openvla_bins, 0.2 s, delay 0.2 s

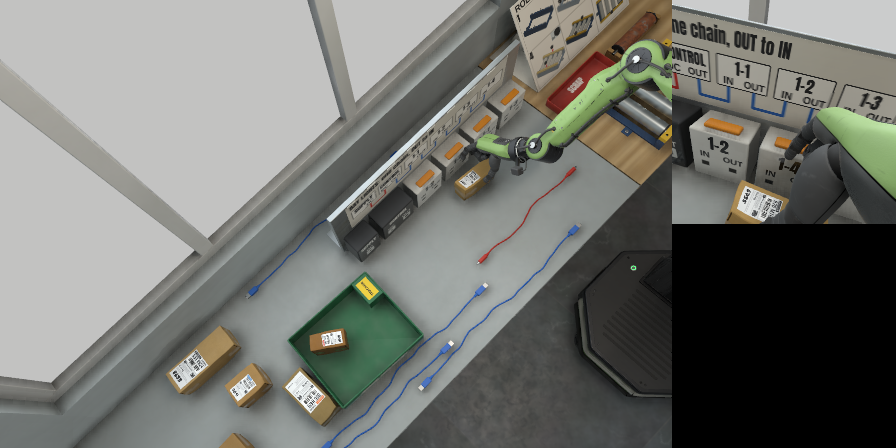R 379 -155 1595, -23 49 84, -65 -72 24, 49, tips 15 3 125, 15 91 126, 6 44 74, -10 40 66. Base. Camera 1621, -15 -33 -93

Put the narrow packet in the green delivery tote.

130 129 134 123 130 130 130 128 128 128 128 128 128 128 128 128 128 128 128 128 128 128
